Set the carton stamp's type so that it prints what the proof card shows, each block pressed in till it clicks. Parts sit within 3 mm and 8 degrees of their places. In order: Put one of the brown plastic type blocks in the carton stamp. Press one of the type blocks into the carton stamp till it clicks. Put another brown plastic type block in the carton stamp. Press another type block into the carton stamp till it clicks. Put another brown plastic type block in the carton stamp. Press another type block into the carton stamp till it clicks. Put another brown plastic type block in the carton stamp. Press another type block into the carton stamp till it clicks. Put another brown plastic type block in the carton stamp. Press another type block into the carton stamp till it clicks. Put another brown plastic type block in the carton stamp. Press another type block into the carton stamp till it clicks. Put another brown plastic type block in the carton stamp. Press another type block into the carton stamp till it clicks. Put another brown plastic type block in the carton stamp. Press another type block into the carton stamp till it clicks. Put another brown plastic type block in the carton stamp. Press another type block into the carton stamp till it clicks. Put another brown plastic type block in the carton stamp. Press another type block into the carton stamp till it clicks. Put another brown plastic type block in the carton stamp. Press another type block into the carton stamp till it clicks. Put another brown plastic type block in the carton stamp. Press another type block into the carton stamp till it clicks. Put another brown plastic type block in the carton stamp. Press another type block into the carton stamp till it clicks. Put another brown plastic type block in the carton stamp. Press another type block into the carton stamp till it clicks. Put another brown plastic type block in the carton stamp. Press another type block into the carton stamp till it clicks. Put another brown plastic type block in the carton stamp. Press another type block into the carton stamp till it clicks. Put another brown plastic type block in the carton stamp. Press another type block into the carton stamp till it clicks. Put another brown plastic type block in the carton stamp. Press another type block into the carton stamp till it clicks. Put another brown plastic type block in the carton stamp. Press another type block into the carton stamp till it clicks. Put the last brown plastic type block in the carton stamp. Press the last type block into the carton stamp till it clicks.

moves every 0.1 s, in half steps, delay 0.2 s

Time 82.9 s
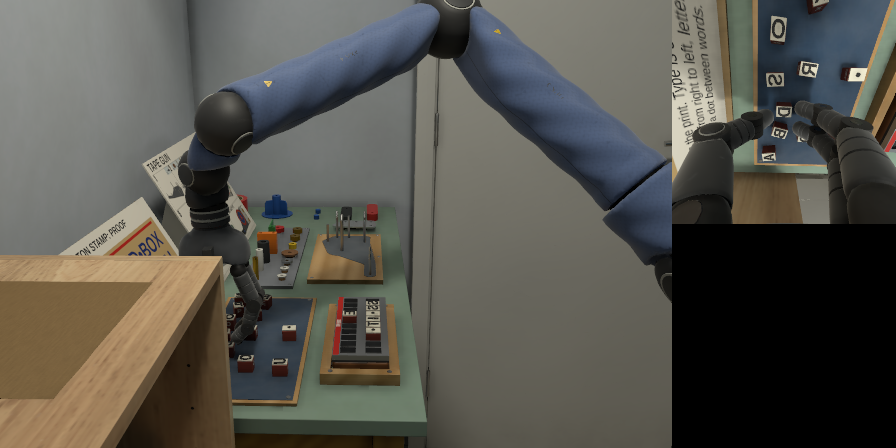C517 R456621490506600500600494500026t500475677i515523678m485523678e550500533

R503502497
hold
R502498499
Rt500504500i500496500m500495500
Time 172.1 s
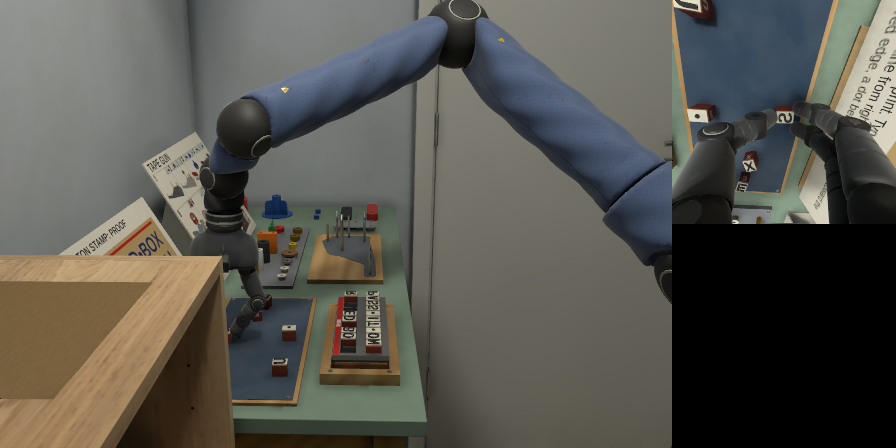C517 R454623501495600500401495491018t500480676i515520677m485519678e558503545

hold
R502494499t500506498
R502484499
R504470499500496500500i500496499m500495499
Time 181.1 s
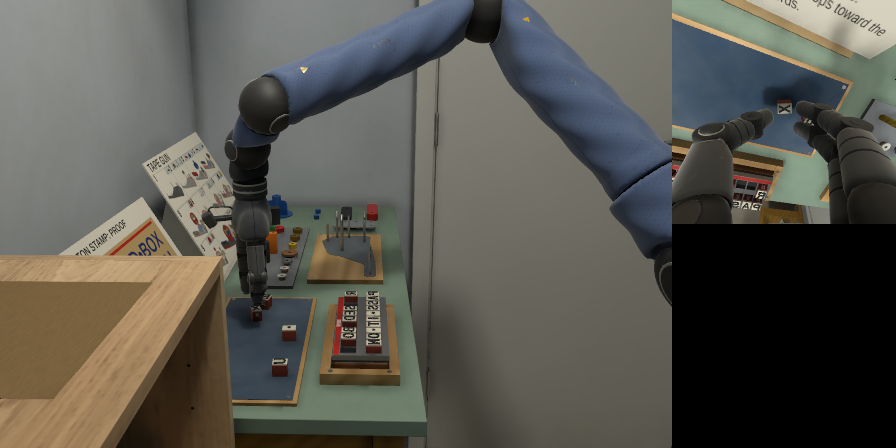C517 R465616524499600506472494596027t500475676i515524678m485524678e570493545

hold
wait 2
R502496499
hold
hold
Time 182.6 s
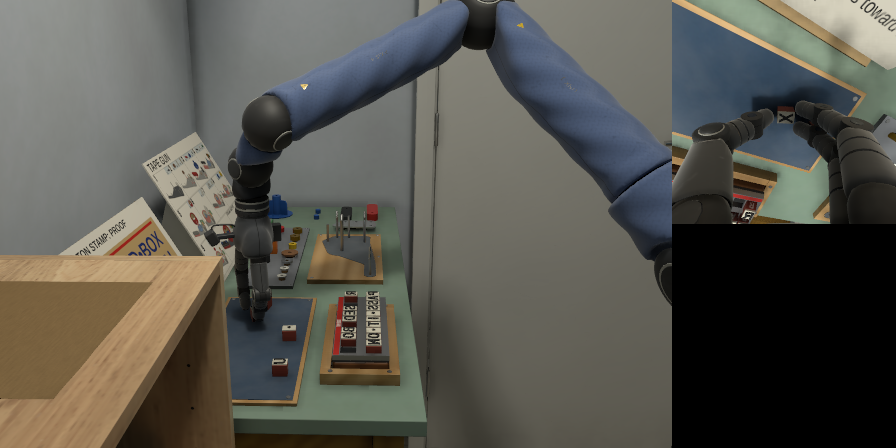C517 R465623524498600505468494595027t500475676i515524678m485524678e568495548

Rt500505500i500495500m500495500
Ri500495500m500495500
Rt500501500i500499500m500499500
Rt500503499i500499499m500498499
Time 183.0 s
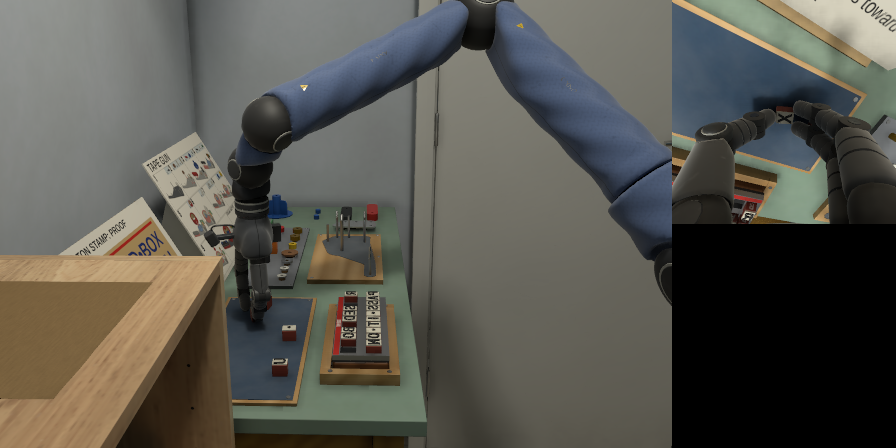C517 R465623524498600505468494595020t500478677i515520678m485520678e568496547

Rt500506497i500497498m500496498
Rt500508497i500495498m500495498
Rm500495498
Rt500506498i500495499m500494498
hold
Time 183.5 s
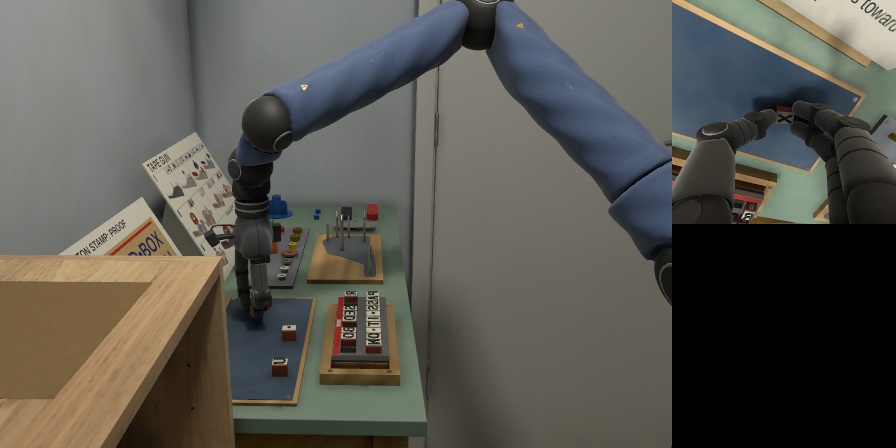C517 R465623524498600505468494595018t500480676i515520677m485520678e568496547

hold
R503484500
R504468499500502500500
R506448495501516502500
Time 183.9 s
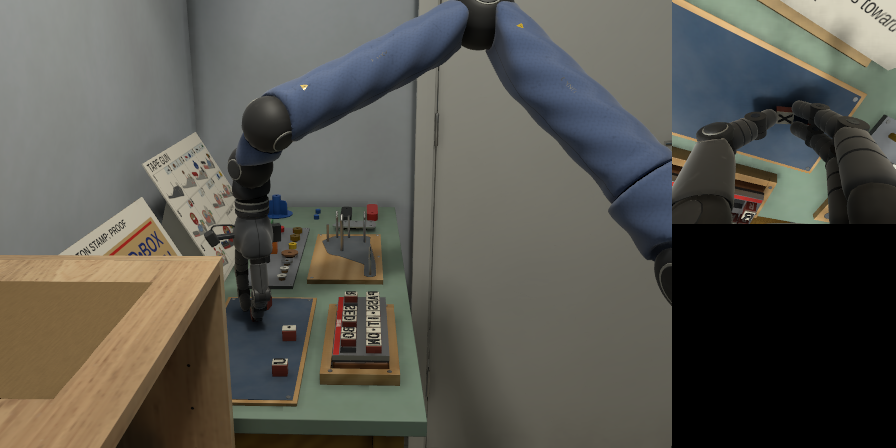C517 R465623524498600505468494595017t500480676i515520678m485520678e568496547

R512436487501534502500
R531438466503552503500
R550448444503566503500
R562468431504570502500
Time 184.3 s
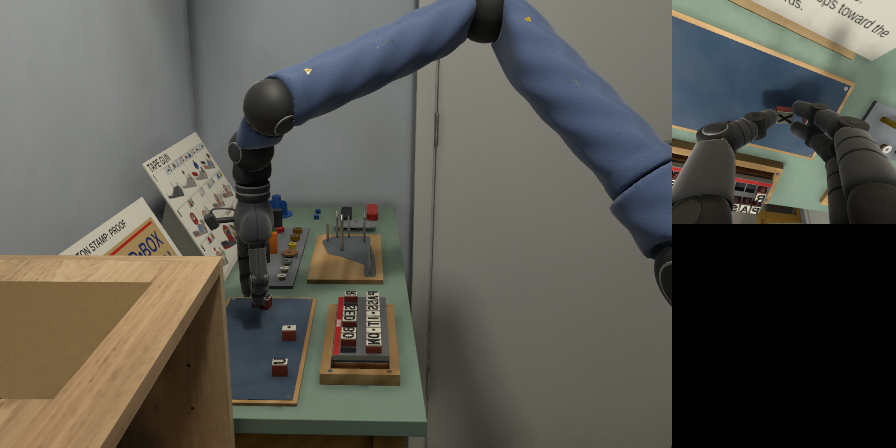C517 R466612522498600506485494599017t500480676i515520678m485520678e573491546

R566484426504572502500e501504504
R567496425506572500500e493506501
R567498425504572499500
R567498422504574499500
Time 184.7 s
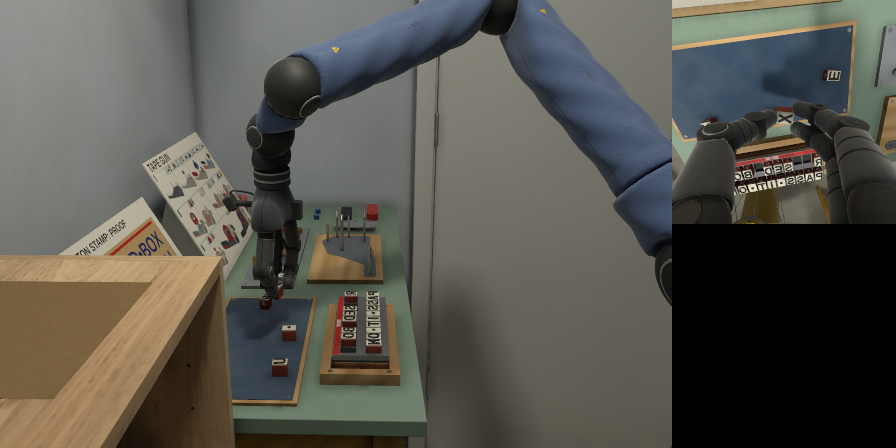C517 R479607508499599510536491593017t500480676i515520678m485520678e576490547

R567498422504572499500
R569498423503572497500
R567498425505572496500
R558502435503572495500
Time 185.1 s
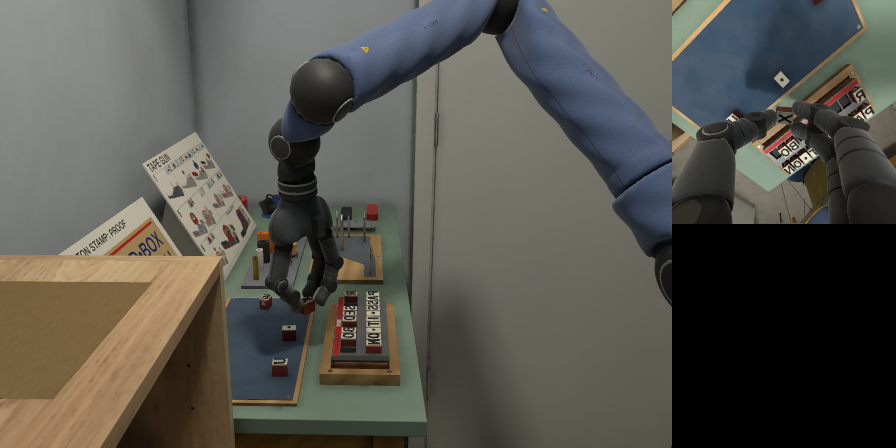C517 R493607491505599513578488561017t500480676i515520678m485520678e574489544

R546504445502570496500
R531506466502558496500
R520508480500544494500e486508499
R509508489499526496500e495498494
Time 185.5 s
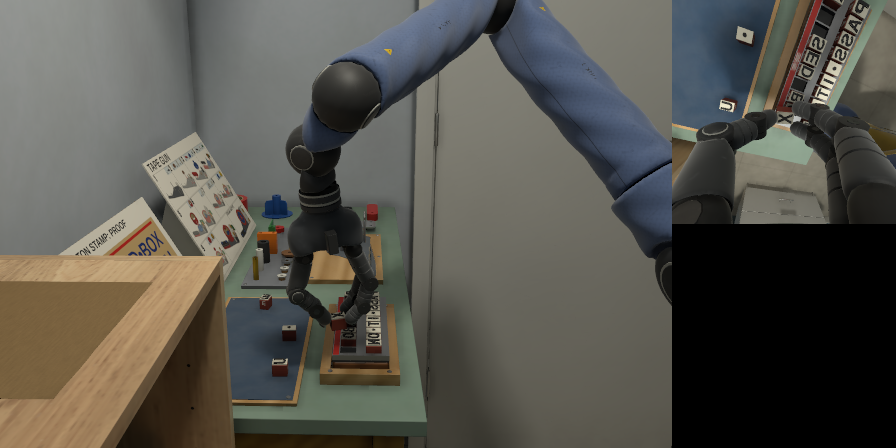C517 R504607479513598512598485514017t500480676i515520678m485520678e570490542

R505504496499512498500e502492493
R503498497500504500500
R502498499500502500500
hold
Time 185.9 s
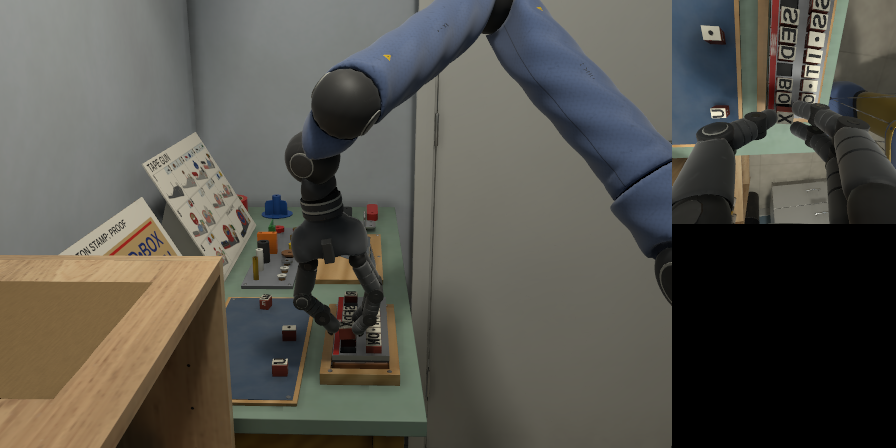C517 R506609477517598510599483497017t500480676i515520678m485520678e570488540

R503498500
hold
hold
hold
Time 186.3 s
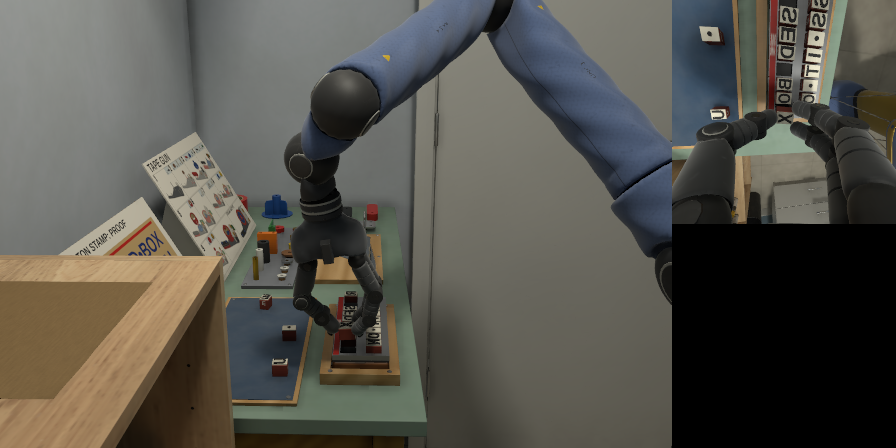C517 R506609477517598509599483497017t500480676i515520678m485520678e570488541

R503504497500496503500
R503510497500494503500
R504516499
R504520499
